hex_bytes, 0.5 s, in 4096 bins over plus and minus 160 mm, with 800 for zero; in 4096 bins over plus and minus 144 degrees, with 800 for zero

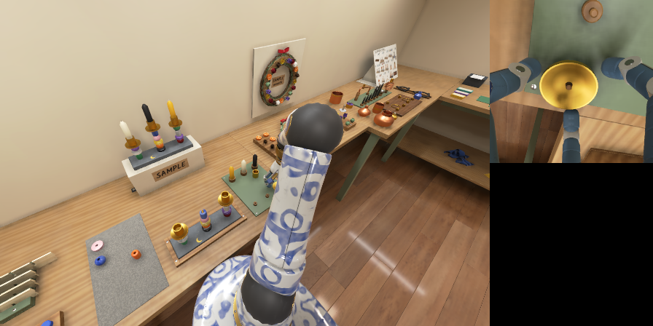R 149 652 538, 0 100 1, -39 -1 92, 63, tips 0 -40 147, 35 20 147, -34 20 147. Base. Camera 683, 0 69 72, 100 0 0

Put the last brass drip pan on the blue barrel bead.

800800800800800800A7B8008618017A37C980185D7C9801800800800
